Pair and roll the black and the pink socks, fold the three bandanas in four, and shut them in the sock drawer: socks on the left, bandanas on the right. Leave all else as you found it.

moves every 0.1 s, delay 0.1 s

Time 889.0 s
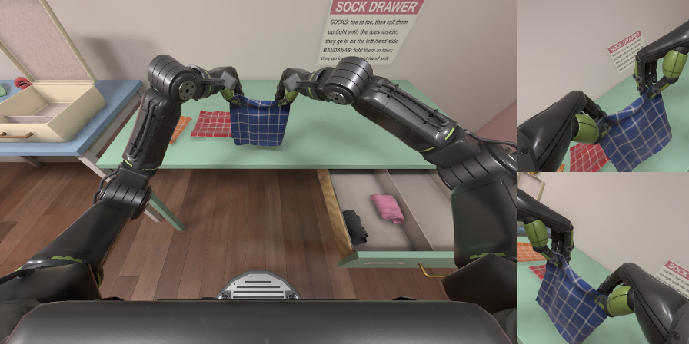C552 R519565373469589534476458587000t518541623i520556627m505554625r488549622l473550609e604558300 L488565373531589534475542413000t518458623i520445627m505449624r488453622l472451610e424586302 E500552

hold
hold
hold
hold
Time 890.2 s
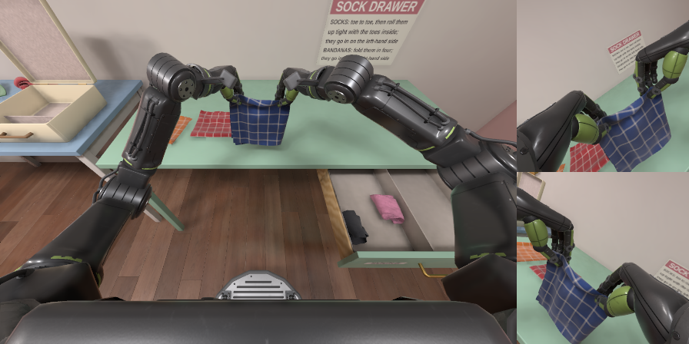C552 R519565373469589534476458588000t518541623i520556627m505554625r488549622l473550609e604558300 L488565373531589533474542413000t518458623i520445627m505449624r488453622l472451610e424586302 E500552

hold
hold
hold
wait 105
R500500494 L498500494
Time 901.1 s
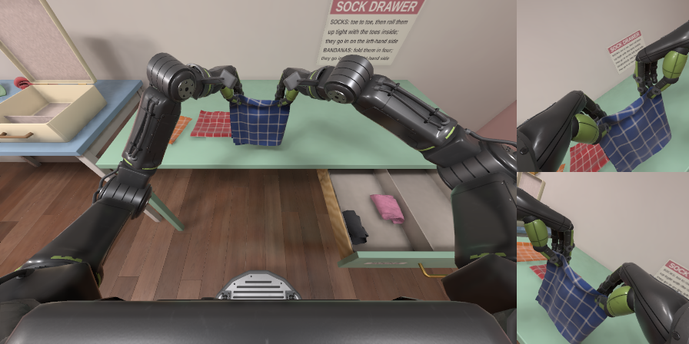C552 R519565373469589534476458588000t518541623i520556627m505554625r488549622l473550609e604558300 L488565373531589533474542413000t518458623i520445627m505449624r488453622l472451610e424586302 E500552

R500500487 L499500487
R500500478 L499500477
R500501471 L499501470
R500501468501500500500 L499502467
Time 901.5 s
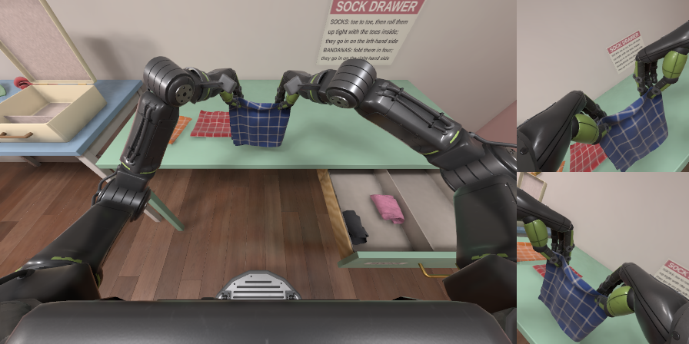C552 R519565368469589534476458587000t518541623i520556627m505554625r488549622l473550609e606558298 L488565368532589534475542413000t518458623i520445627m505449624r488453622l472451610e422587301 E500552

R500501467 L500502467
R499503467 L500504467
R499505468e507500493 L500505467500501500500
R499506469499499500500e509499492 L500507468
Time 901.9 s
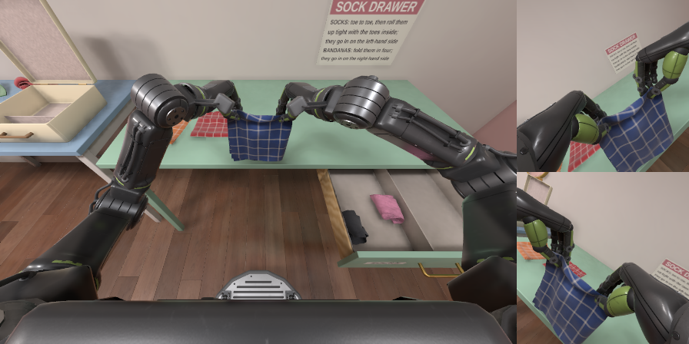C552 R519566354469588535476457587000t518541623i520556627m505554625r488549622l473550609e609560295 L488566354531589534475542413000t518458623i520445627m505449624r488453622l472451610e420591297 E500552

R499507468 L499508468499501500500
R500509468499499499500 L500508468
R500509470499499499500 L500508470499501501500
R499507476 L500507477
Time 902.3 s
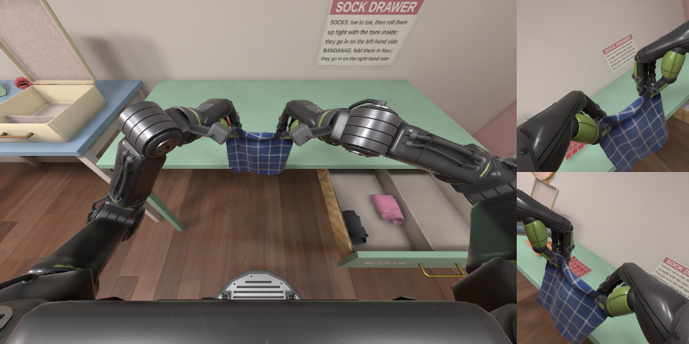C552 R519570341469589534475458587000t518541623i520556627m505554625r488549622l473550609e613561291 L488570340532589533474542413000t518458623i520445627m505449624r488453622l472451610e418596293 E500552

R499504484 L500504485499501500500
L499501492
R500500497
R500499499
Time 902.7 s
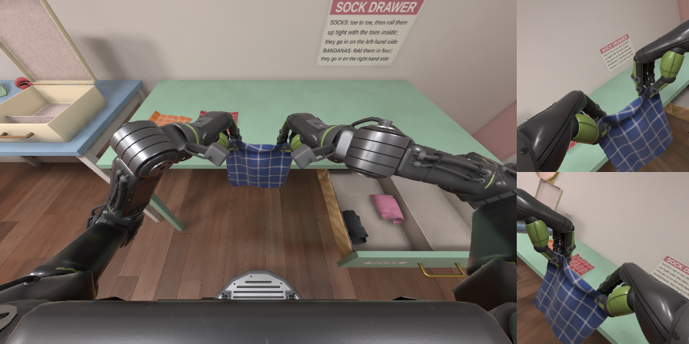C552 R519572334469589533475458587000t518541623i520556627m505554625r488549622l473550609e614562290 L488572334532589532473541413000t518458623i520445627m505449624r488453622l472451610e417598291 E500552

L500499499
hold
hold
hold
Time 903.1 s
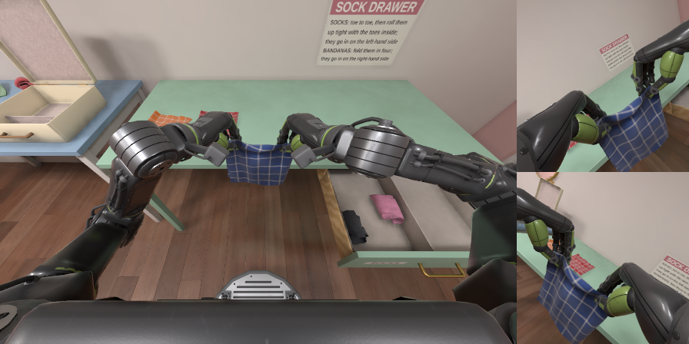C552 R519572333469589533474459587000t518541623i520556627m505554625r488549622l473550609e614562290 L488572333532589532473541413000t518458623i520445627m505449624r488453622l472451610e417598291 E500552

B499496500
B498490500
B497483500
B496477500
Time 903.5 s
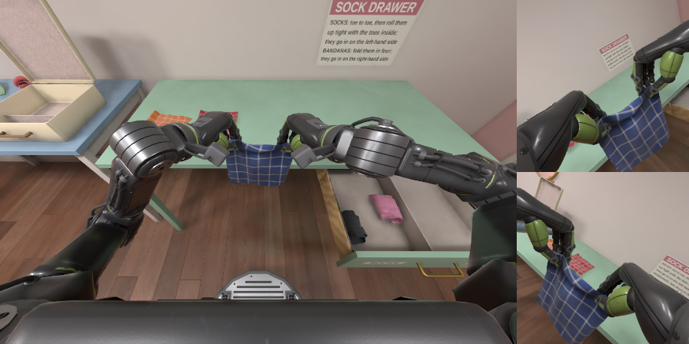C552 R519572333469589533474459587000t518541623i520556627m505554625r488549622l473550609e615562290 L488572333532589532473541413000t518458623i520445627m505449624r488453622l472451610e418598290 E500552

B495472500
B494468500
B493463500
B492458500
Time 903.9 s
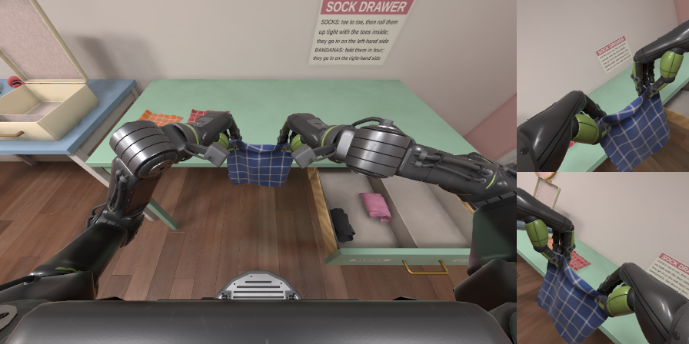C552 R519572333469589533474459587000t518541623i520556627m505554625r488549622l473550609e614562290 L488572333532589532473541413000t518458623i520445627m505449624r488453622l472451610e417598291 E500552

B491454500
B491450500
B490446500
B489443500
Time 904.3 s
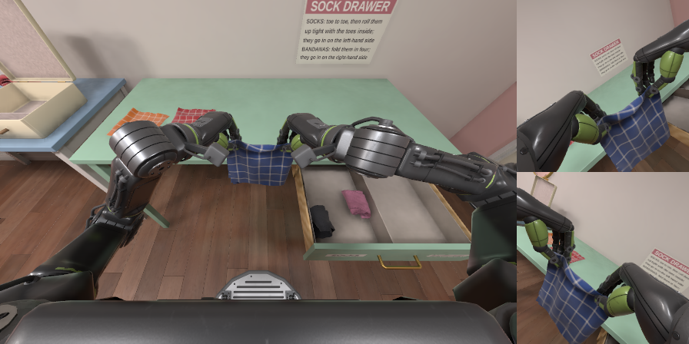C552 R519572333469589533474459587000t518541623i520556627m505554625r488549622l473550609e614562290 L488572333532589532473541413000t518458623i520445627m505449624r488453622l472451610e417598291 E500552

B489440500
Rt502530485 B489438499
B488436499
B488434500
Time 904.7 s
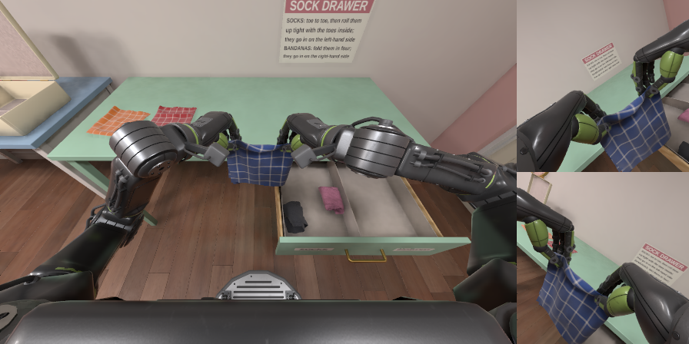C552 R519572333469589533474459587000t518541623i520556627m505554625r488549622l473550609e618562290 L488572333532589532473541413000t518458623i520445627m505449624r488453622l472451610e421598290 E500552

Rm500491496 B488433500
B487432500
B487431500
Rt502531484 B488432500
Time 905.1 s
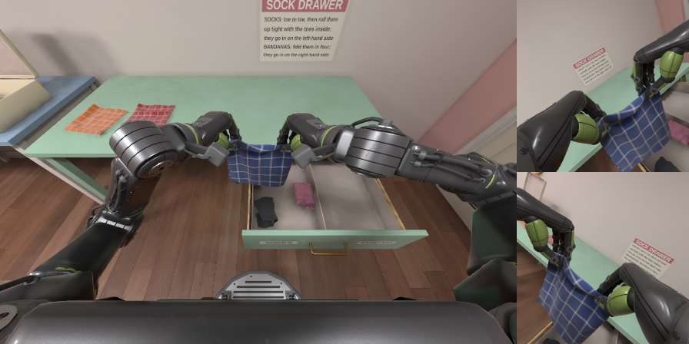C552 R519572333469589533474459587000t518541624i520556627m505554625r488549622l473550609e614562290 L488572333532589532473541413000t518458623i520445627m505449624r488453622l472451610e417598291 E500552

B488433500
B488434500
B488436500
B488438500
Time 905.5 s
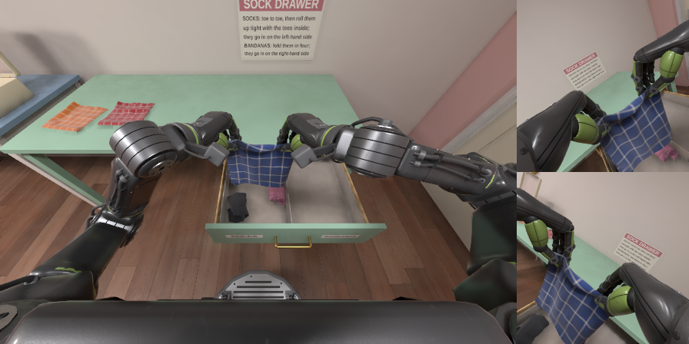C552 R519572334469589533474458587000t518541624i520556627m505554625r488549622l473550609e614562290 L488572333532589532473541413000t518458623i520445627m505449624r488453622l472451610e417598291 E500552

B489440500
B490443500
B490447500
B491451500
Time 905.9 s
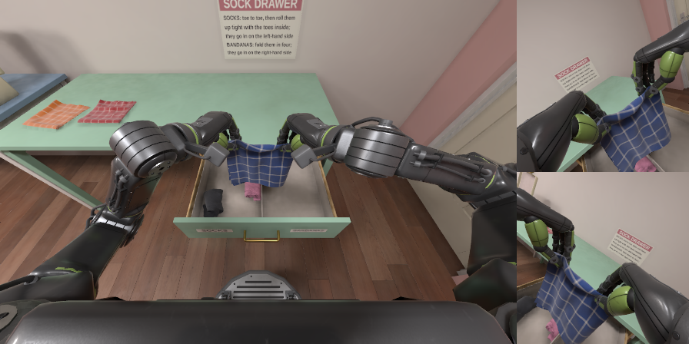C552 R519572334469589533474458587000t518541624i520556627m505554625r488549622l473550609e613562290 L488572333532589532473541413000t518458623i520445627m505449624r488453622l472451610e416598291 E500552

B492455500
B492459500
B493463500
B494468499
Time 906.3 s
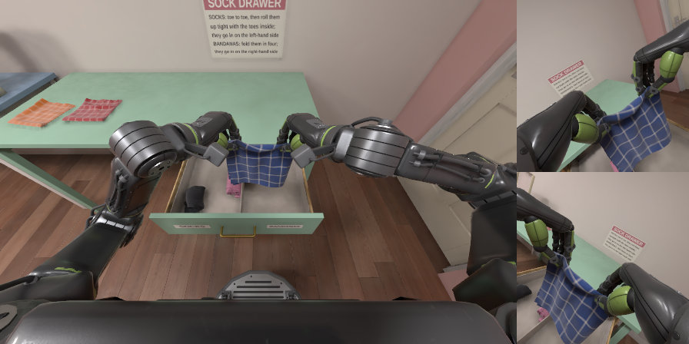C552 R519572334469589533474459587000t518541624i520556627m505554625r488549622l473550609e613562290 L488572333532589532473541413000t518458623i520445627m505449624r488453622l472451610e416598291 E500552

B495473499
B496479500
B498485501
B498490500
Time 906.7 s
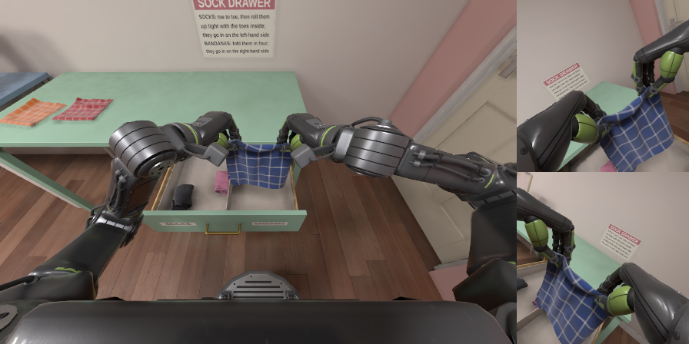C552 R518572334469589533474458587000t518541624i520556627m505554625r488549622l473550609e614562290 L488572333532589532473541413000t518458623i520445627m505449624r488453622l472451610e417598290 E500552

hold
hold
hold
hold
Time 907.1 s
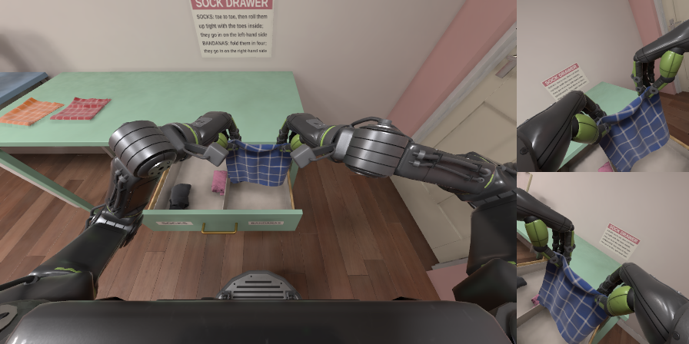C552 R518572334469589533474458587000t518541624i520556627m505554625r488549622l473550609e613562291 L488572333532589532473541413000t518458623i520445627m505449624r488453622l472451610e416598291 E500552

hold
hold
hold
hold
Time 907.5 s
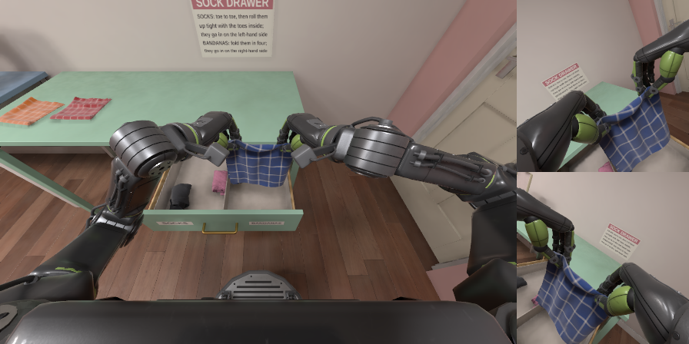C552 R519572333469589533474459587000t518541624i520556627m505554625r488549622l473550609e614562290 L488572333532589532473541413000t518458623i520445627m505450624r488453622l472451610e417598291 E500552

hold
hold
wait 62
R499503498 L499503499
R499507498499500500500 L499507498499500500500
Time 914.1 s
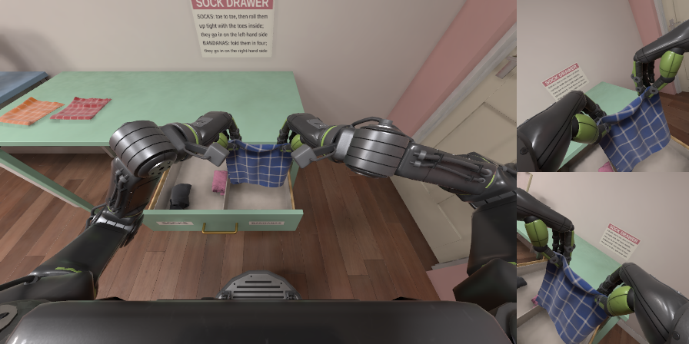C552 R519572333469589533474459587000t518541624i520556627m505554625r488549622l473550609e614562290 L488572333532589532473541413000t518458623i520445627m505450624r488453622l472451610e417598291 E500552

R498513497 L499513497
R498518497498500499500 L498518496499500501500
R497520496 L498521496498500501500
R498521496498500499500 L498521497498500501500
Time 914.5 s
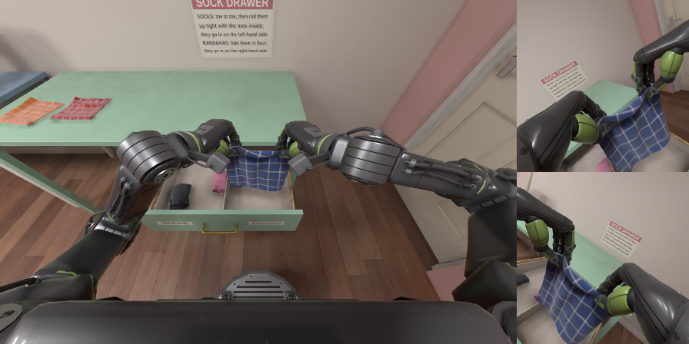C552 R518578333469590531474460588000t518541624i520556627m505554625r488549622l473550609e613566289 L487578333531590531473539412000t518458623i520445627m505450624r488453622l472451610e415601286 E500552

R498521495498500500500 L497521497498500501500
R498520496498500500500 L498521496
R498520496498500499500 L498521496498500500500
R498521496498500499500 L498521497
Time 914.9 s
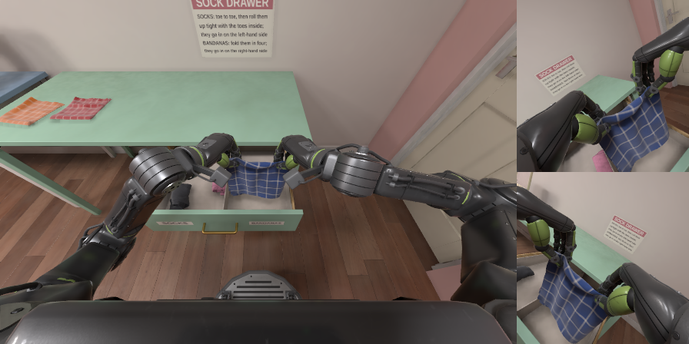C552 R517588331470591528474463589000t518541624i520556627m505554625r488549622l473550609e613571288 L487588331530591528472537411000t518458623i520445627m505450624r488453622l472451610e412605279 E500552

R498521496498499499500e501507496 L499521497498500501500
R499520497498499499500 L499521496497500501500
R500520497497500499500 L499520497497500501500
R499521496496500499500 L499520497497500501500
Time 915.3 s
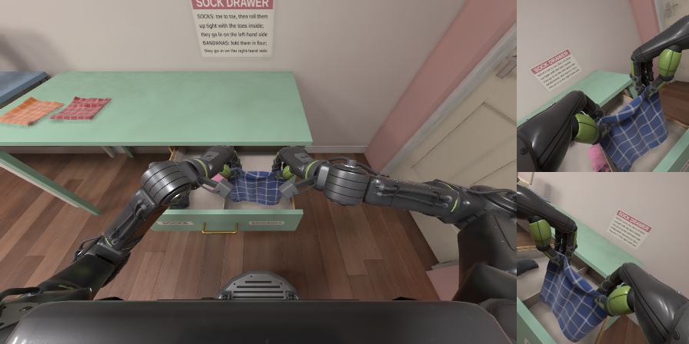C552 R517597330471592525473467590000t518541624i520556627m505554625r488549622l473550609e613575286 L486598330530592524472533410000t518458623i520445627m505450624r488453622l472451610e410608272 E500552

R499521496497500499500 L500521497497500501500
R499521496497499499500 L500521496497501501500
R500521496497499499500 L500520496497501501500
R500520497497500499500 L500520497497500501500
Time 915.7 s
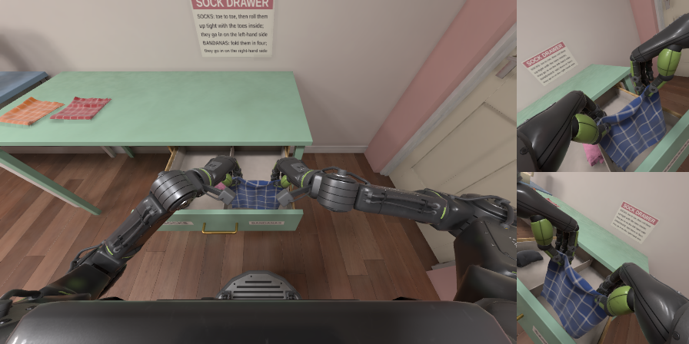C552 R517607329472594520472472592000t518541624i520556627m505554625r488549622l473550609e612579284 L486607329528594520470528409000t518458623i520445627m505450624r488453622l472451610e408610266 E500552

R500520499497500499500 L500521499497500501500
R500520502496499499500e499502499 L499521502496501502500
R500519506495499499500e498500502 L500519507495501502500
R500517511495500499500e495501504 L500517511495500501500
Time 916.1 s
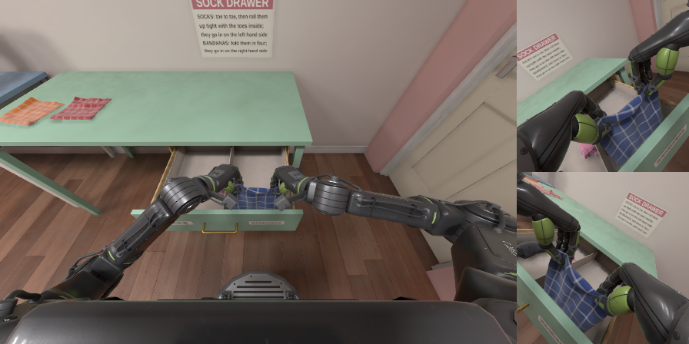C552 R517617328474595515470477593000t518541624i520556627m505554625r488549622l473550609e612582283 L486617329526595515469523408000t518458623i520445627m505450624r488453622l472451610e408611263 E500552

R500517514495500498500e494500507 L500516513495499501500
R499515515495500498500 L500515515495500502500
R499514515495500498500 L500515516495500502500
R500514515495500498500 L500514515495500502500
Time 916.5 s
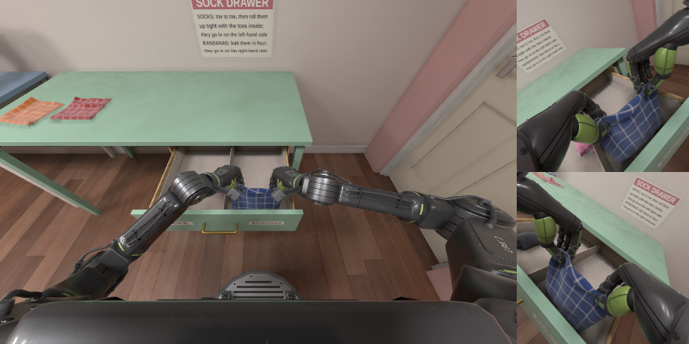C552 R517625334476597507470486594000t518541624i520556627m505554625r488549622l473550609e610582285 L486625334524597507469514406000t518458623i520445627m505450624r488453622l472451610e410611266 E500552

R500514515496500498500 L500514515496500502500
R500514515496500498500 L500514515496500502500
R500514515495500498500 L499514516496500502500
R500514516495500498500 L500514516495501501500
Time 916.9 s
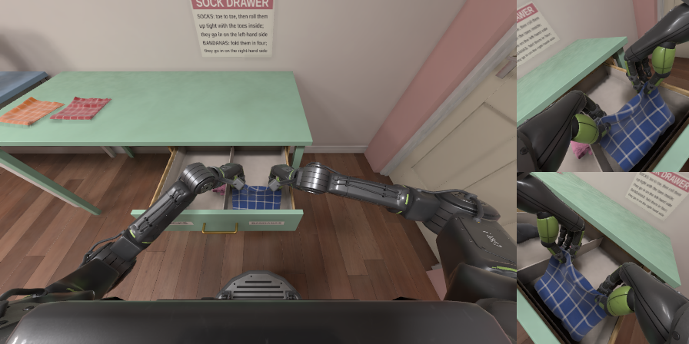C552 R517632341479598500469493595000t518541624i520556627m505554625r488549622l473550609e606582289 L486632341521598500468506405000t518458623i520445627m505450624r488453622l472451610e413611271 E500552

R500514516496499498500 L500514516495501502500
R500515516496499498500 L500514516496500502500
R500514516496500498500r500499499 L500514515496500502500
R499514516496500498500 L499514515496501502500
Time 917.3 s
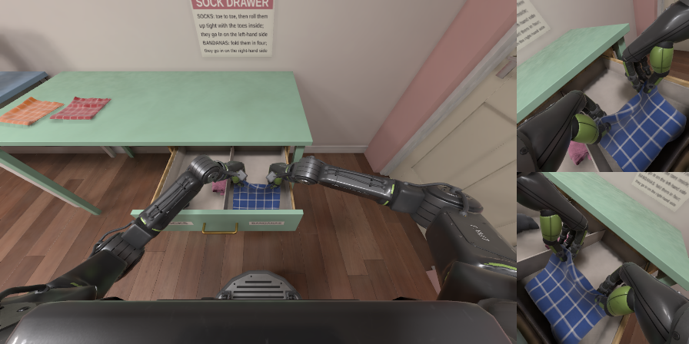C552 R517639348481598492468502595000t518541624i520556627m505554625r488549622l473550609e601582292 L486639348519598492467499406000t518458623i520445627m505450624r488453622l472451610e417610276 E500552

R500514515496499498500 L499513516496501502500
R500514515495499498500r500499500 L500513516496500502500
R500514516495500498500 L500514516496500502500
R500514516496500498500e483498511 L500514516495501502500
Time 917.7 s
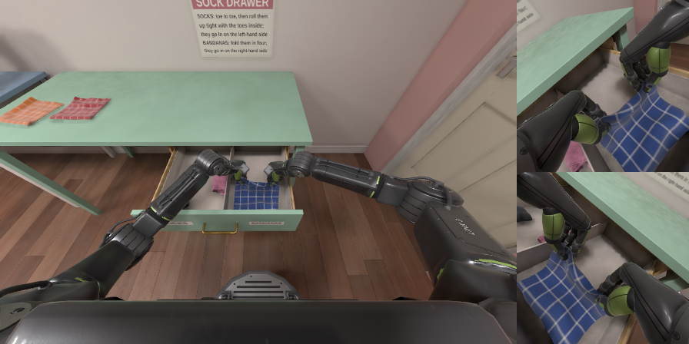C552 R517645354484598485468510594000t518541624i520556627m505554625r487548622l473550609e595583297 L486645355516598485467491406000t518458623i520444627m505450624r488453622l472451610e422608282 E500552

R500514516496499498500 L500514516496501502500
R500514516496499498500 L500514516496500502500
R500513516496500498500 L500514516496500502500
R500513517496500498500 L500513517495500502500
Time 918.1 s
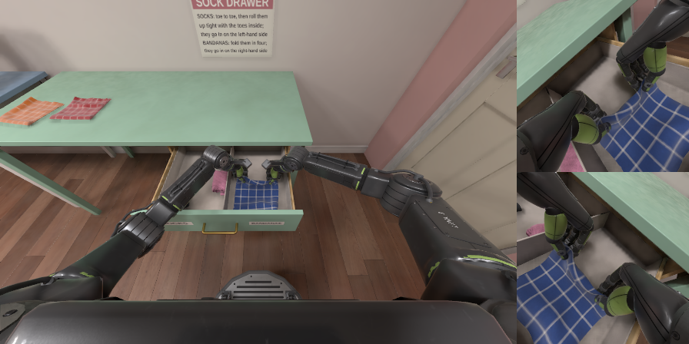C552 R517652362487597478467517593000t518541624i520556627m505554625r487548622l473550609e587583301 L486652362513597478466483408000t518458623i520444627m505450624r488453622l472451610e428605288 E500552

R500513517495500498500 L500513517495500503500
R500513516495500498500 L500512517496500502500
R500509513497500498500 L499509512497500502500
R500505508498500498500 L499505507498500501500
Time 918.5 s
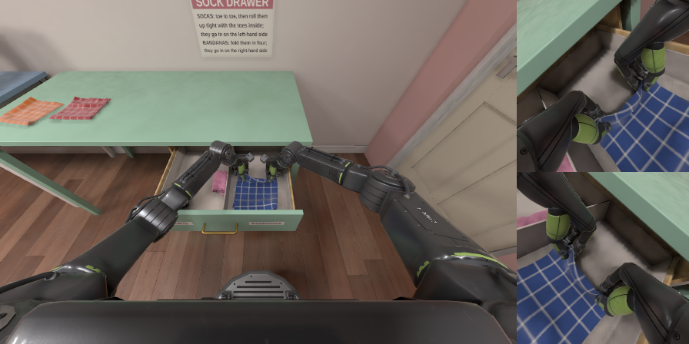C552 R517659369490595470467525591000t518541624i520556627m505554625r487548622l473550609e576584304 L487659369510595470466475409000t518458623i520444627m505450624r488453622l472451610e437600295 E500552

R500502503 L500502503
hold
hold
hold
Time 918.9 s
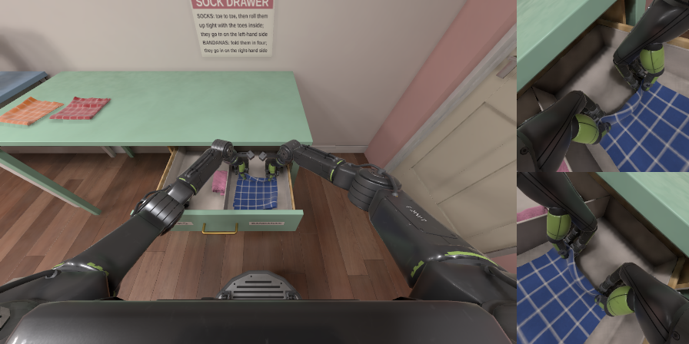C552 R517660371491594468468528590000t518541624i520556627m505554625r487548622l473550609e571584305 L487660371509594468466473410000t518458623i520444627m505450624r488453622l472451610e440598298 E500552

hold
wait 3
R501499499501500500500 Lt501471485
R500499500502500501500t501524489i500482493m500493497r500502500l499502501 L500499500501500500500t500477490i499519492m500504498r500497500l500498500
R499499501503500501500t499509497i501492497m500499499r500507500l499506501 L501499501503499500500t498492497i500508496m500498500r500493500l500493500
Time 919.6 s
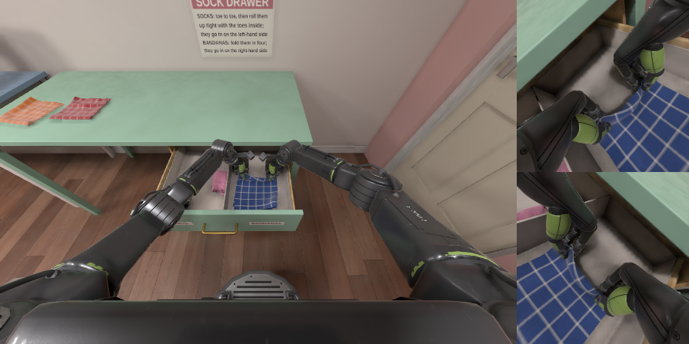C552 R517661371491595469468527591000t518541624i520556627m505554625r487548622l473550609e571584305 L487661371509594468466473410000t518458623i520444627m505449624r488453622l472451610e440598297 E500552

R498500501503501501500t497495501i501502499m499504500r500510500l499512501 L501500501504499499500t497505501i501498499m500493501r500490500l500489500
R498500501504501501500t496492501i499506499m499506500r501507500l500508500 L502500501504500499500t498510501i503495498m500490501r500487501l500490500
R497500501505500502500i499505499r500507500l500505499 L502500502504500499500t497511502r500492500l500493500
R498500502505500502500t498491500i499508499m500506500r500508500l501506499 L502500502505499498500t499511500i501493499m500492500r500492500l500493500
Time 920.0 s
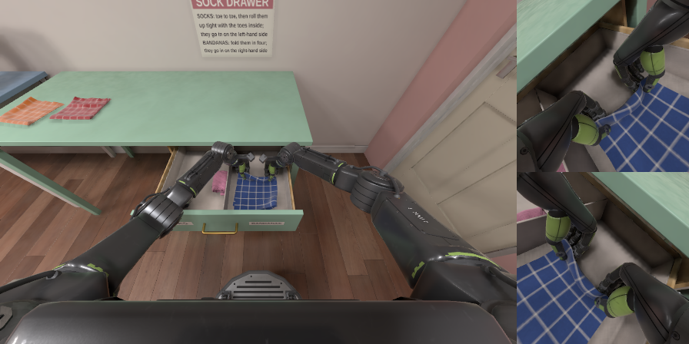C552 R516661373489596474468521592008t515536625i521559626m504559625r488557622l472560610e572585305 L487661373510596474467478408007t515463624i521442625m504441625r488441622l472440610e440599296 E500552

R499500502505501502500t500495500i500504500l500506500 L501500502505499498500t500506500i500495500r500495499l500493500
R499500502507501502500t500495500i500505500m500505500r500507500l500508500 L501500502507499498500t500505500i500495501m500495500r500494500l500494500
R499500503509501503500t501496500i500504500m500505500r500505500l500506500 L501500503509499497500t500505500i500495500m500495500r500494500l500494500
R499500503509501504500t500495500i500504500m500505500r500505500l500505500 L500500503510499497500i500496500
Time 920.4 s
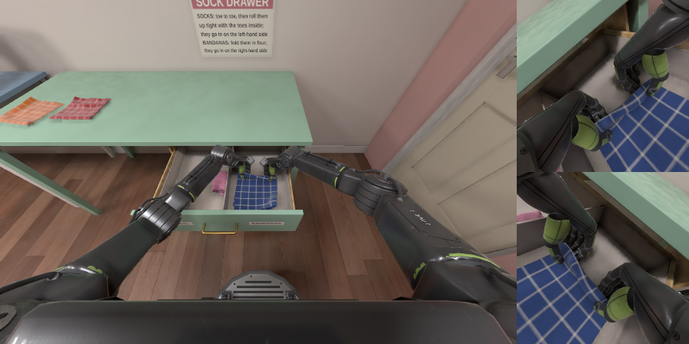C552 R515662374486598483468511594021t515529625i521565625m504565625r488565622l472567609e574586303 L488662374513598483468488406022t515472624i521435625m504435625r488434622l472432610e438602294 E500552

R500499504509501503500l500503500 L500499504510499497500
R500499507509501503500t500498500 L500499507508499497500
R499499510508501503500e498501500 L500499510507500497500
R501498512507500502500 L500498511507500497500
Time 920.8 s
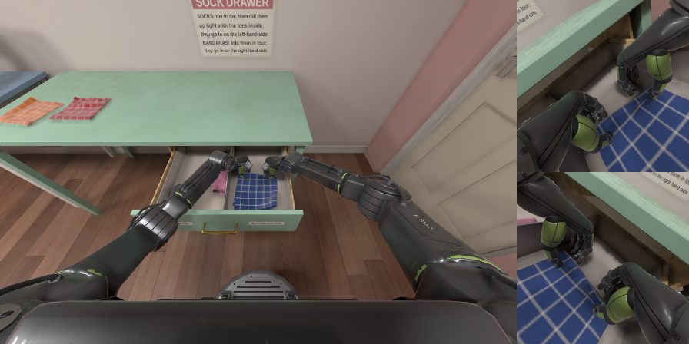C552 R515662378481598497470497595029t515525625i521568625m504569625r487569622l472571609e577589301 L488662378518598496469502405028t515475624i521432625m504432625r488431622l472429610e436605291 E500552

R500495511507500502500 L499495511507500498500
R500490507506500502500 L499490507506500499500
R500486501504500501500i500501500 L500485502504500499500m500499500l500499500
R501484498502500501500 L500484498503500499500
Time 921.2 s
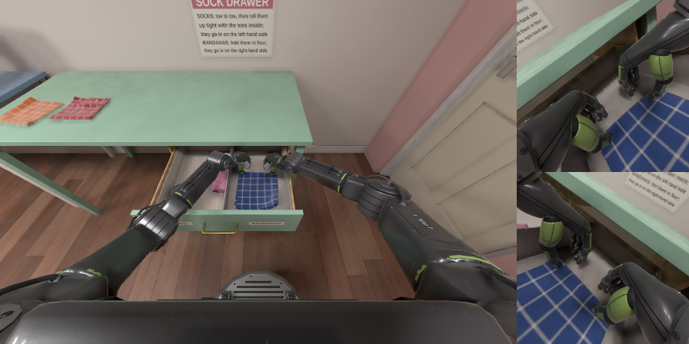C552 R515659382478597506470488594029t515525625i521568625m504569625r487569622l472571609e577589301 L488659382521598505469511406028t515475624i521432625m504431625r488431622l472429610e436605290 E500552

R501484496502500501500 L500485496502500499500
R500484494 L499485494
R501486492t500499500l500501500 L499485493501500500500t500501500i500499500r500499500
R501486492 L499486492e490500497
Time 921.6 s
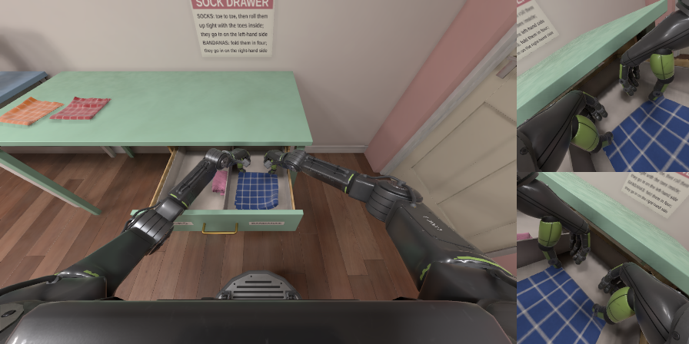C552 R515653381477597508470485594029t515525625i521569625m504569625r487569622l472571609e582588300 L488653381522597507469514406029t515475624i521432625m504431625r488431622l472428610e433606289 E500552

R501486491501500500500 L499487491
R500486491 L499486491500500499500
R501487491m500501500r500501500 L499486491501500499500
R501486491 L499486492
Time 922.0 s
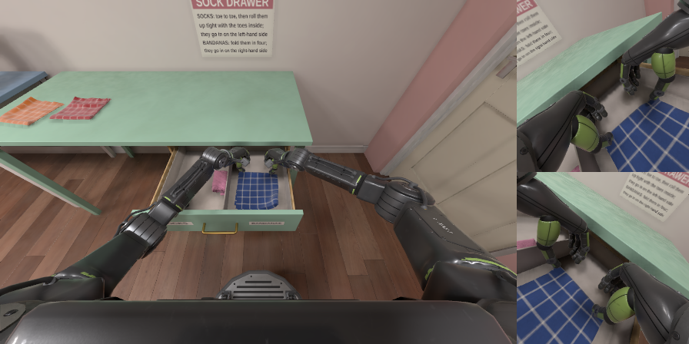C552 R516647378477597509470484594030t515524625i521569625m504569625r487569622l473572609e587587298 L488647378522597508469515406030t514476624i521431625m504431625r488430622l472428610e429606287 E500552

R501486491501500501500 L499486492
R501487492 L499486491
R502487492i500501500 L499487491501500500500i500499500m500499500l500499500
R501486492 L499487491
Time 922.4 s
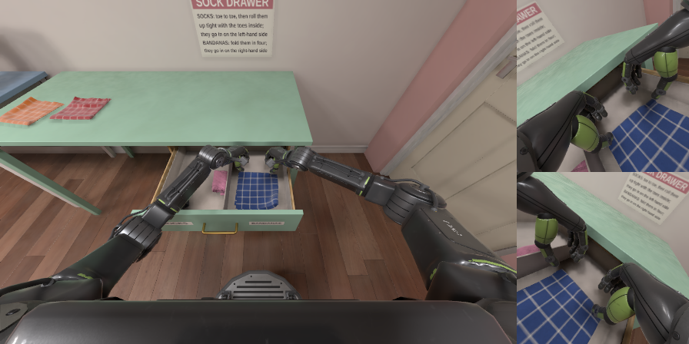C552 R516642374477597510470483594031t515524625i521569625m504570625r487570622l473572609e591587297 L487642374522597509469516406030t514476624i521431625m504431625r488430622l472428610e426607285 E500552

R501486492501500500500 L499487492
R500489493 L499489494
R500493495 L499493496
L500496497
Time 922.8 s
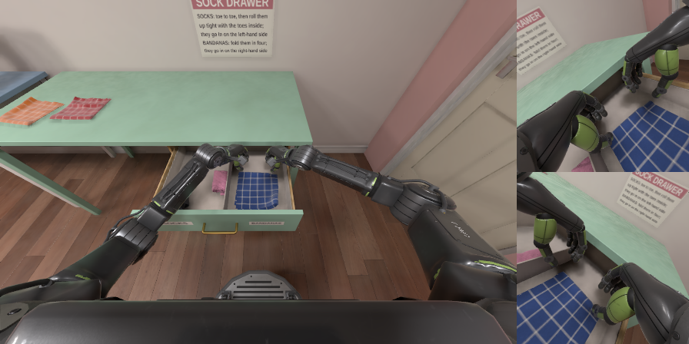C552 R516637372477597511470482594031t515524625i521570625m504570625r487570622l473572609e594585295 L487637372522597510469517406031t514476624i521430625m504430625r488430622l472428610e424607284 E500552

R500498499
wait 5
R501499499 L501499500
hold
hold
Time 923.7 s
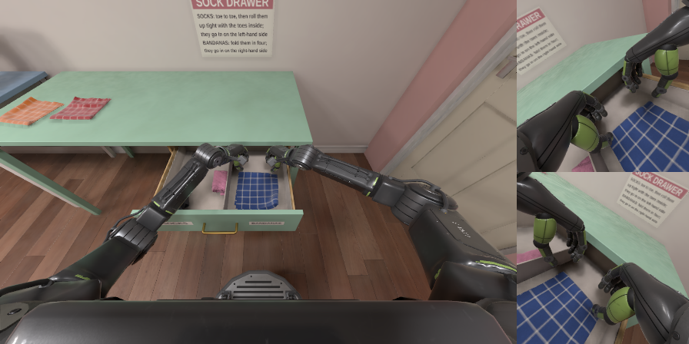C552 R517637371477597511470482594031t515524625i521570625m504570625r487570622l473572609e595585295 L487637371523597510469517406031t514476624i521430625m504430625r488430622l472428610e423607284 E500552

hold
R500494497t500499500m500501500l500501500 L499493497t501501500r500499500
R500487495t500498500i500501500r500501500l500502500e505493501 L498487494501500499500t501502500i500499500m500499500r500498500l500499500
R500478492500501500500m500501500e507490501 L497479491
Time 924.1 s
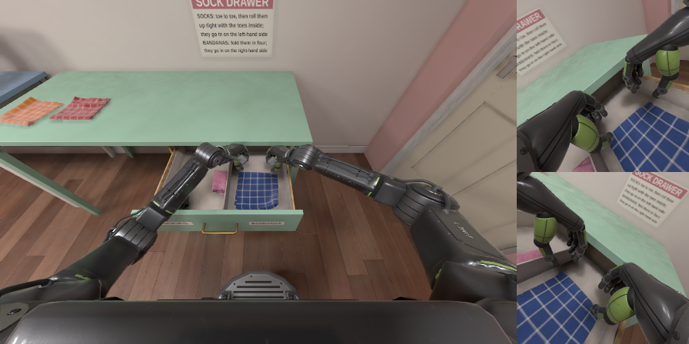C552 R517635371476597511470482594032t515524625i521570625m504570625r487570622l473572609e595585295 L487635371523597510469517406032t515476624i521430625m504430625r488429622l472428610e423607284 E500552

R501472489t500498500i500502500m500502500r500502500l500502500e509489501 L497472489500499500500t500502500i500498500m500498500l500498500
R502468490500501500500e509488501 L497468489500499500500r500499500
R501468492t500498500i500502500m500502500r500503500l500502500e507487502 L497468491t500502500i500498500m500498500r500498500l500497500
R501467497499501500500 L497467497499499500500
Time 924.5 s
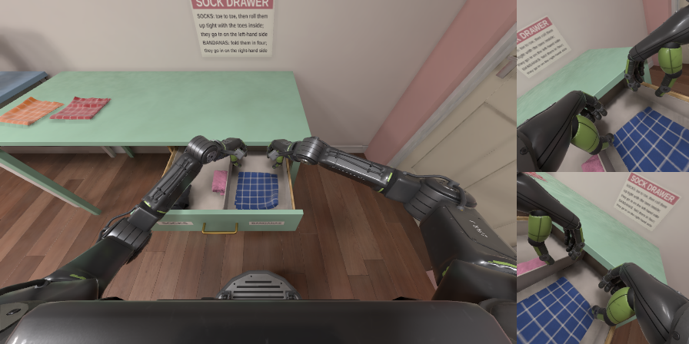C552 R517623367477597511472482594036t515522624i521572625m504572625r487572622l473575609e599580295 L486623367523597511470518406036t515478624i521428625m504428625r488428622l472426610e420606284 E500552

R501467501498501499500t500497500i500502500m500502500r500502500l500502500 L498467501t500502500i500498500m500498500r500498500l500497500
R501467504498501499500i500502500 L499467504498499500500t500502500
R500468505498501499500m500502500r500501500l500502500 L499468505498499500500i500498500m500498500r500498500
R500475504 L500474504r500499500
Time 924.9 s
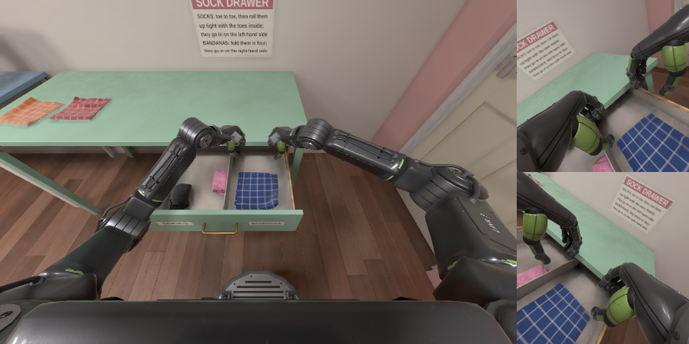C552 R518609368477597509473485595040t515519624i521574625m504574625r487575622l473577609e600574298 L485609368523597509472516405040t515480624i521426625m504426625r488425622l472423610e420601289 E500552

R500483503 L500483502499500501500
R500491501 L500491500
L500497500500500500500
hold
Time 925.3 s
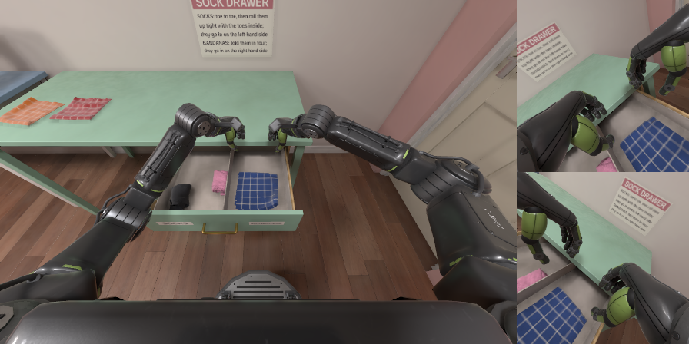C552 R518603369478597508473486595041t515519624i521575625m504575625r487575622l473578609e599570300 L485603369522597508472514405041t515481624i521425625m504425625r488425622l472423610e421597293 E500552

hold
hold
B500502500
B501507500
B502512500
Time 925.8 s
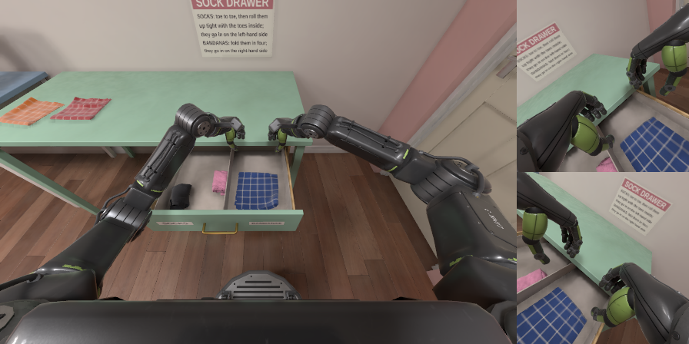C552 R518603369478597509473486595041t515519624i521575625m504575625r487575622l473578609e599570300 L485603369522597508472514405041t515481624i521425625m504425625r488425622l472423610e421597293 E500552

L497499499 B503517500
B503522500
B504526500
B505531500
